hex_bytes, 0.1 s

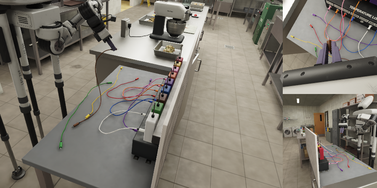R -114 400 1041, 51 83 24, 40 1 -91, 10. Base. Camera 717, 5 55 84, 100 -9 0

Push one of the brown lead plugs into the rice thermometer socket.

7E19297F778F7FB897FFF800800800
